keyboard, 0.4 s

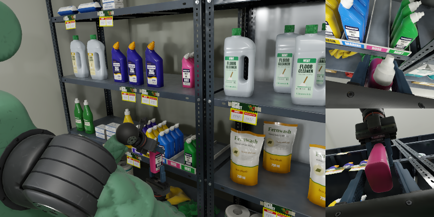R -59 588 1060, 0 -100 0, 71 0 -70, 55. L -48 512 1069, 52 63 57, 74 0 -68, 36. Base. Camera 642, -2 29 96, 100 6 0

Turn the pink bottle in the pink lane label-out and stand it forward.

R> r9 L> x10
